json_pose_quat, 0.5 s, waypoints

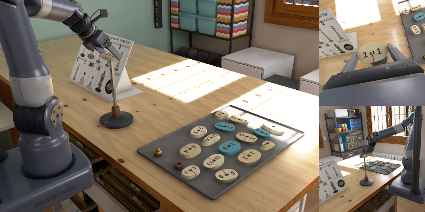R 422 175 290, 64 5 -77, 9 -100 1, 89. Base. Camera -228 -888 647, 58 69 -43, 76 -65 -3
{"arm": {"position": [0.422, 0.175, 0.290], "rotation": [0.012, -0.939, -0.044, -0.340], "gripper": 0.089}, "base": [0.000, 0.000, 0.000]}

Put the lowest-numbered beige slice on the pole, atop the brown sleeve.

{"arm": {"position": [0.423, 0.174, 0.147], "gripper": 0.083}}
